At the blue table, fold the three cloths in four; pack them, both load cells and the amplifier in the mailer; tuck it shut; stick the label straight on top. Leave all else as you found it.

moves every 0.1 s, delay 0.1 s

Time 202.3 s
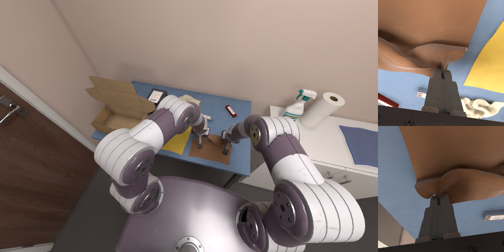C555 R556689357509593537403500524002e551578297 L517690366509593536403500525002e490578313

B482500500
hold
hold
hold
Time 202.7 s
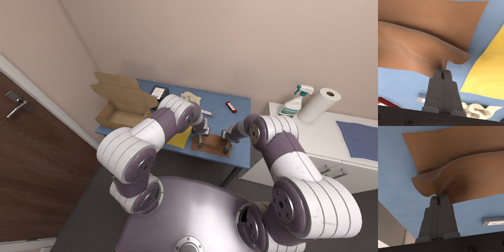C555 R556689358509593537403500524002e552578299 L517690368509593536403500525002e490579316

hold
L499497495
hold
hold
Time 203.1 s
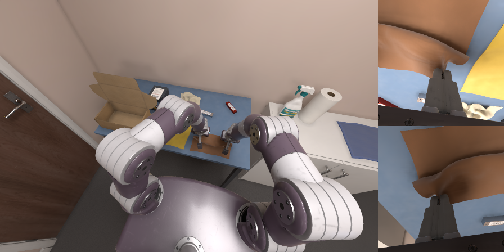C555 R556689358509593537403500524002e551578298 L517690367509593537403500525002e490579315

hold
hold
hold
hold
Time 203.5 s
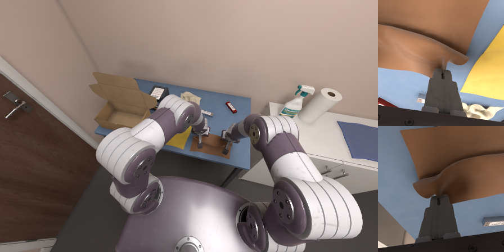C555 R556690357509593536403500524002e551578298 L517690367509593536403500525002e490579314

Le498503497
hold
hold
hold
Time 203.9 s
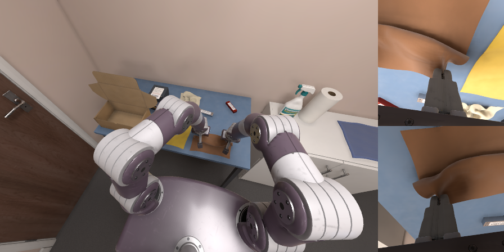C555 R556688358509593537403500524002e551577298 L517689367509593536403500525002e489578314

hold
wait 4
R498500495501499504500 L498500496499501496500
R497501491503498507500 L497500494498501491500
R497501491507498506500 L496500493500501490500
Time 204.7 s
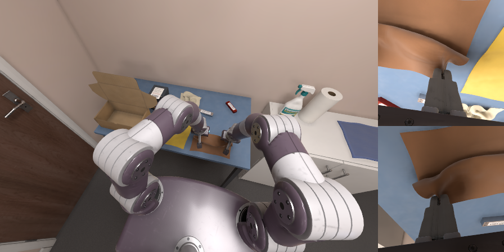C555 R556689356506593537403497523002e552577298 L517690366513593535403503525002e489578314

R497501492509499503500 L497499493502501491500
R497500494509500502500e500512476 L498499494505501493500e491504493
R499500496509500500500e500504491 L500500495506501494500
R501501498509500499500e500499500 L498502498509500495500
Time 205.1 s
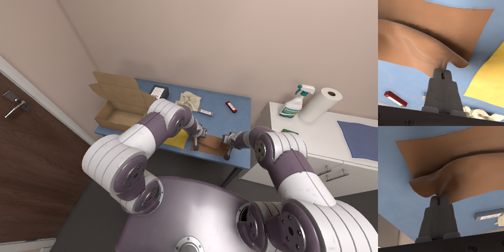C555 R555689355500588548403489521002e554581289 L517690364524590537405515527002e484579312

R503501497510501498500 L496502499510499495500
R501501495511500499500 L497501496510500494500
R498500494511500499500 L498499494510500494500
R498500494511500500500e499503507 L499500494510500494500e496510491
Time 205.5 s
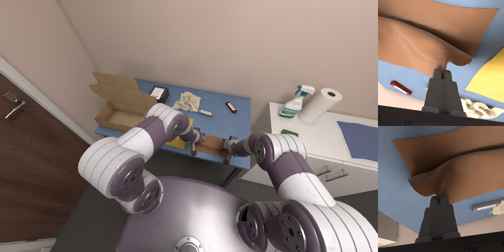C555 R555691353501580560403487519002e553582287 L515691363531581549406518529002e482581309

R499500496511500500500e500504509 L500501495509500494500e497510494
R499501496511500500500e500508508 L499501496509500493500e499509499
R498503495511500500500e499512507 L499502495509500493500e502510504
R498505494511500500500e499515510 L499504495510500493500e504513506
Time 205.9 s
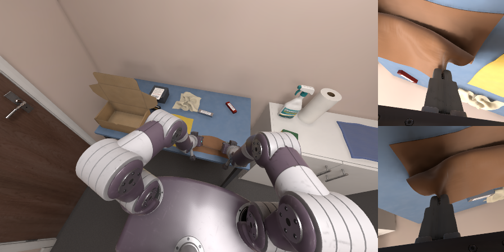C555 R555692351502570571403485518002e553584290 L515692361537571560408522531002e482585307

R498504495511500500500e500517511 L499505494510500494500e506515508
R499504495511500500500e500519511 L498505494509501494500e507517510
R499504496512500500500 L499504495509501493500
R499504495512499500500 L499504495510500493500
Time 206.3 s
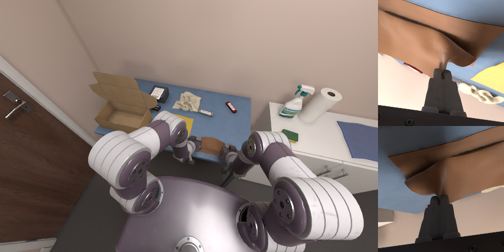C555 R554693349502558581403482515002e553590294 L515694359543559568410526535002e484590310

R498504494511499500500e500524512 L499505494510500493500e506524508
R498505494511500500500 L498506493510500493500
R498508494511500500500 L498508493509500493500
R498508493511500500500 L498508493509501493500
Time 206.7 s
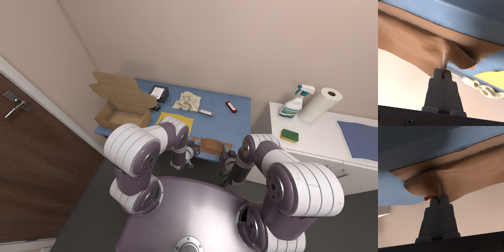C555 R553695348502544590403480512002e552600298 L514696357548545575413529539002e486600313

R498509492511500500500 L498509492509501493500
R498507493510500500500 L498508493508500494500
R499504496e501519515 L499504496e508517510
hold
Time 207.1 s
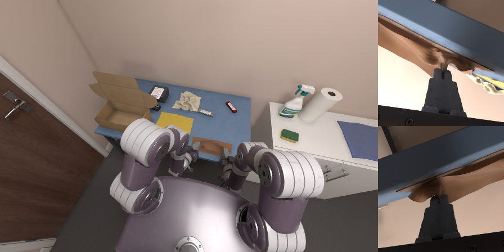C555 R553699345502531595403479509002e552612297 L514699355552531580415532543002e486612313

hold
hold
hold
hold
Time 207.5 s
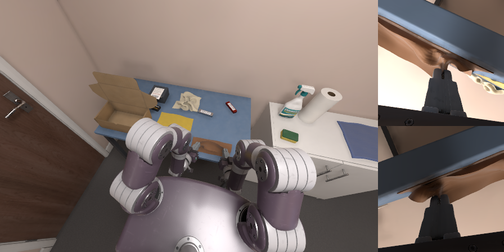C555 R553699345502531595403479508002e552614301 L514700355552531580415532543002e488614315

R500499501 L500500500
hold
hold
hold
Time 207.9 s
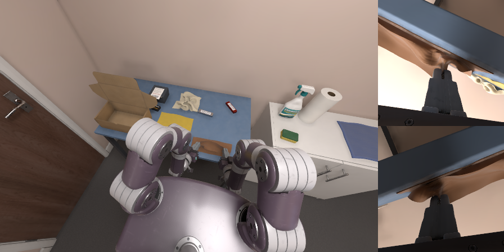C555 R553699345502531595403479509002e552614301 L514700355552531580415532543002e488614315

R503494506499500500500e503493506 L500493507500500501500e500501500
R506488513498501499500 L501487515500499503500
R508485518498501498500 L501484520499499504500
R508485518498501498500 L501485519499498504500
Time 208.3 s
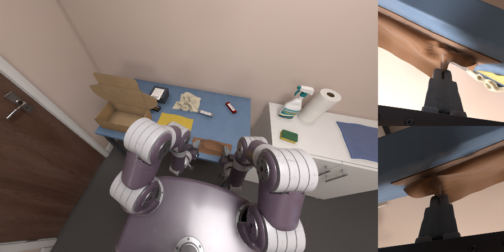C555 R555698349503533594403480510002e553612303 L514698359550532580414530542002e488612316

R506487518497501498500 L503487520499498503500
R505489520497501499500 L505489521498499503500
R505491521496501499500 L505490521498499503500
R505491521496501499500 L505491521498499503500
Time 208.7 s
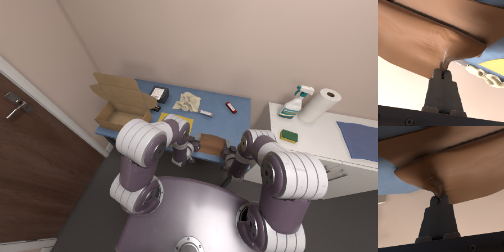C555 R557693358505536593402482512002e554604305 L515693368547537580412526540002e487604319

R506492521496501499500 L505493521497499503500
R506494521496501499500 L505494521497499503500
R505497522496500500500e501494502 L506496522497499503500e504492512
R505499523496500500500e503495509 L506499523497499503500e504495509
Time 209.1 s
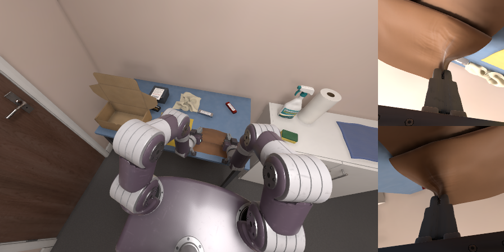C555 R560690367507541591402485514002e555598307 L518691377544541580410524537002e487599321

R506501523496500500500 L505501522497499504500e502498509
R505502519496501499500 L504501519498499503500e501499507
R501503504499501499500 L501503505500500501500e502503505
R497504488502500500500 L498504489502500498500
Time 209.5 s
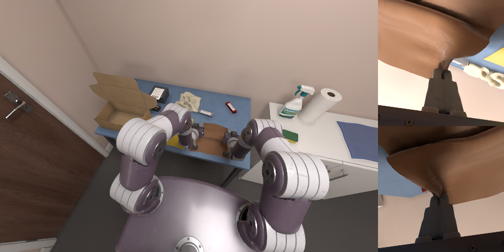C555 R562690375507546588402486516002e557596309 L520691386542546578409522535002e488597325

R495504480505499501500 L495504480503501497500
R495505479505499501500 L495505479503501497500
R495506480505499500500 L495506480504501496500
R495506481506500500500 L495506481505500496500
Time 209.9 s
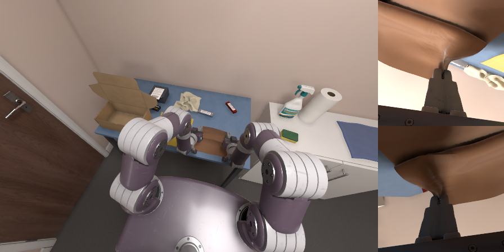C555 R560693368506541591402484514002e556600309 L518693379544542580410523537002e488600324

R495506481507500500500 L495506481505501496500
R495506481507499500500 L495506480505501496500
R495505480507499501500 L495506480506501495500
R495505481508499501500 L495506480506501495500
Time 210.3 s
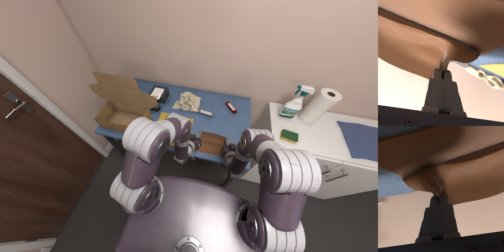C555 R558695361506533594402483512002e555607307 L516696371547533582412526540002e488607322

R495506481508499500500 L495506480506501495500
R495505481507499500500 L495505482506501495500
R497502488505500501500 L497503488
hold
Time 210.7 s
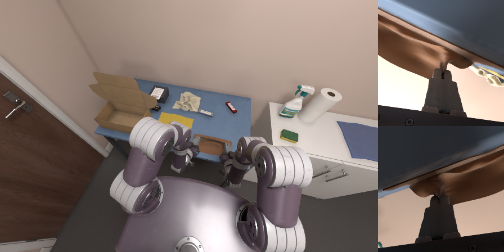C555 R556698353504523597402481509002e554616305 L514699363550523584414528543002e488616320

R500500499
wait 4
R500499500 L500500500
hold
R500500500
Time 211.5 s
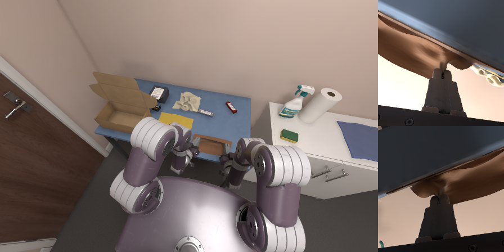C555 R556698353504522597402481509002e554617305 L514699363550523584414528543002e488617319

hold
hold
R499501496501499498500 L498501496502501501500
R498502492502499497500 L497503492504502502500
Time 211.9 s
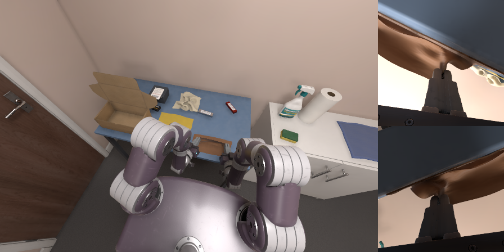C555 R556698353504522597402481509002e554618305 L514699363550523584414528543002e488617319

R497504490502499496500 L497504490505502503500
R497504490502499496500 L498504490505502503500
R498503490502498496500 L498503490505502503500
R498503490502498496500 L498503490505502504500
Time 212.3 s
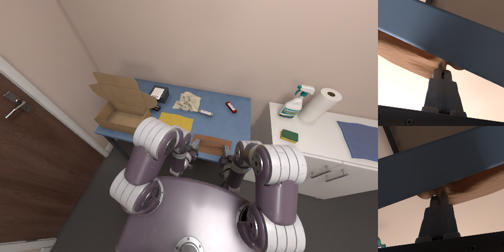C555 R555700350504520598401485507002e553621303 L513701360551520584415522547002e488621318

R498503490502499496500 L498503490505502504500
R497503491501499496500 L498503490504502504500
R498501494 L498501494
R499500497500499499490 L499500497501501501500
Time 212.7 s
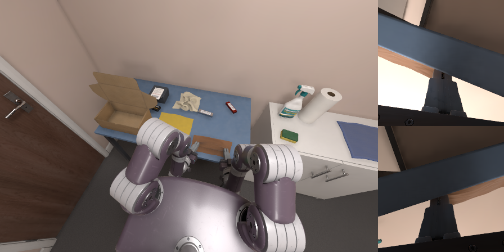C555 R555701346503517598401491505002e553625302 L513702356552517583415514551002e488625317

hold
hold
hold
hold
R500499498500500500512 L499499498500500500512
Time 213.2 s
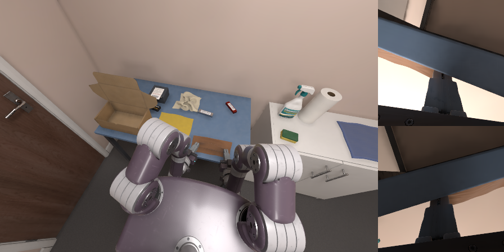C555 R554702345503517598400492504002e553625302 L512702356553517583415513551002e488625317

R500498497500500500524 L498499497500500500524
R501498495 L497498496
R501498494500500500504 L496498495500500500504
R500497490 L495497492
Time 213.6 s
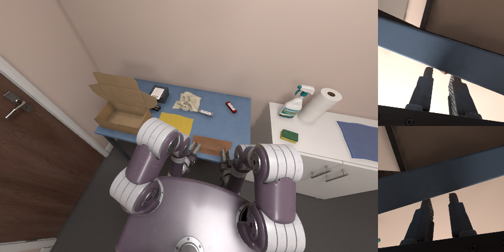C555 R555701345503517598400492504026e554625302 L512702355553517583415513551026e487625317

R500496486501500500503 L494496488500500500503
R499494483e499501500 L493494485e504500501
R499491481500500500503 L492490483501500500503
R499483483 L493483484
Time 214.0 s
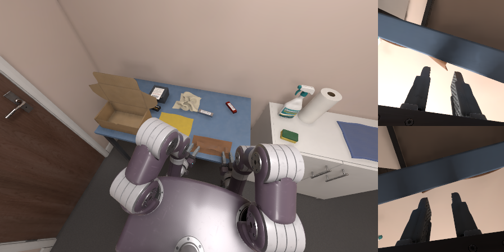C555 R555700340503517599400492504033e554625301 L509701351553518583415513551033e488624316

R499477485 L494478486
R499483490e497489503 L496483491e504488500
R499493496
hold
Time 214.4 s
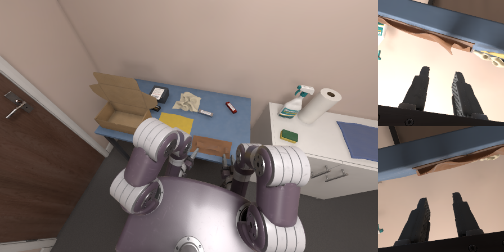C555 R554694334503518598400492504036e554620301 L507694345553517583415513551036e489620316

L500500500500500500500
hold
R499499500499500501508 L500499499499500500508
R497498503494501503500 L503498501493499500500
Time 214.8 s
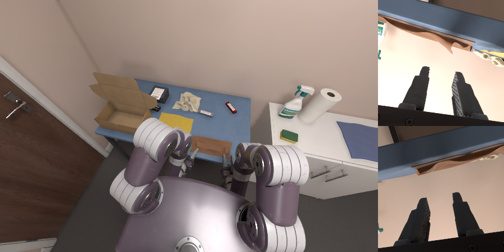C555 R554694334503517598400492504036e553621301 L507694345553517583415513551036e489620316

R495496507488501506512 L507496504486499500508
R493495508485501507500 L508495505482498500500
R492495508484500508509 L508496504482498501509
R492496507484500508500 L508496503482498501500
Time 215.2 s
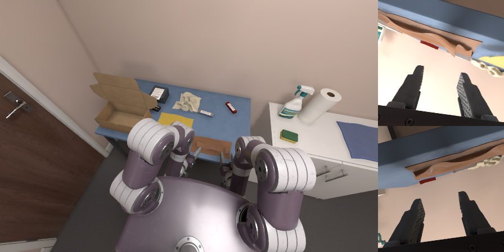C555 R553693336502531595401485507053e551610304 L509693347551531580414521547052e491610317

R494496507483501507500 L508496504482499501500
R497498508483501504500 L506497506483499504500
R500500509482500501500 L504499507484499508500
R501501508482500500500 L503501508485500510500
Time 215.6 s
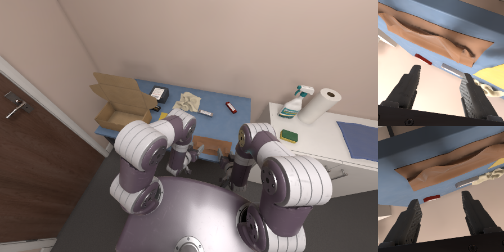C555 R550692340499553585403478512062e550594306 L512692349549551571413530538061e492595319

R502501508482500499500 L503501509485500511500
R502501507482500499500 L502501508485500511500
R502500507481500499500 L501500507485500511500
R502500507481500499500 L501500507485500511500
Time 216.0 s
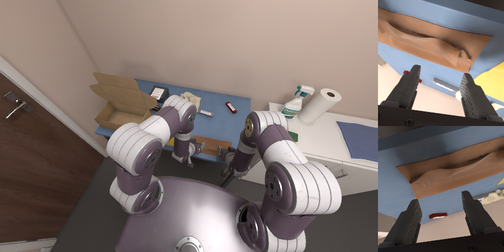C555 R551693344499573569403483517062e551582306 L513693353539572557408524532061e491583320

R502500507482500500500 L501500507485500511500
R502502505482500500500 L501502506485500511500
R501503504481500500500 L501503505484500511500
R500504504481500500500 L502504504484499510500
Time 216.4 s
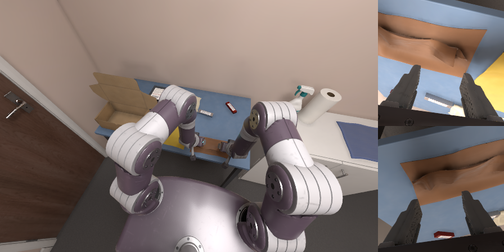C555 R552693347500588547403488521062e552574307 L514694356527588540405516528061e492575321

R501504503482500500500 L501504504485499511500
R501504503482500500500 L500503503485500511500
R501503502482500500500 L501503502484500510500
R500502503482500500500 L500503503484500510500
